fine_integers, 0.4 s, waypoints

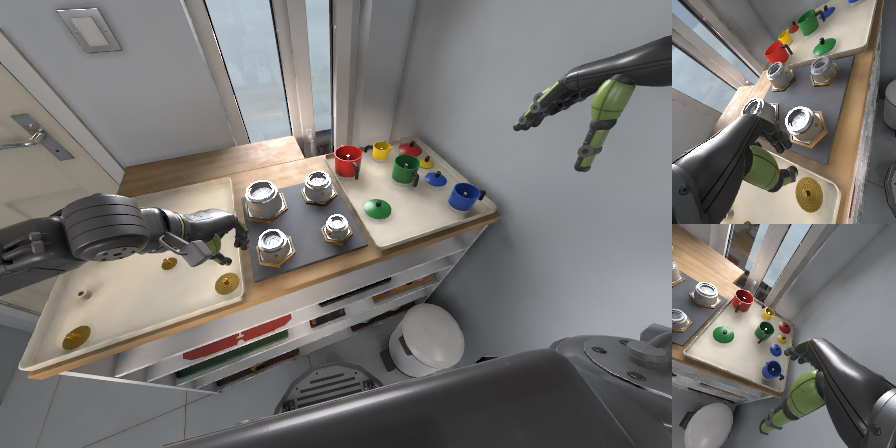R 343 -410 313, 0 0 -100, 100 0 0, 96, tips 15 -12 123, 21 106 124, 4 106 125, -13 107 122, -28 104 102. L 394 145 95, 0 -1 -100, -83 55 0, 27, tips 15 -25 125, 24 -67 125, 6 -67 125, -10 -40 66, -22 -39 59. Base. Camera 96 -16 500, 62 -13 -77, -20 -98 0
34312,-40954,31290,-22192,-22195,-7,9600,1493,-1203,12306,2112,10565,12424,394,10632,12533,-1255,10668,12163,-2816,10435,10223,39351,14464,9529,14857,-27617,50,2686,1540,-2529,12451,2392,-6691,12541,627,-6740,12543,-991,-4018,6567,-2161,-3936,5914,0,0,0

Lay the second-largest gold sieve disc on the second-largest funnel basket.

34254,-40949,31309,-22195,-22196,1,9600,1492,-1200,12307,2112,10562,12425,393,10631,12533,-1256,10666,12164,-2816,10434,10224,37114,18582,5941,12861,-28712,175,2304,1540,-2717,12399,2392,-6556,12490,628,-6606,12442,-991,-4018,6652,-2095,-3944,5853,-4,0,-1
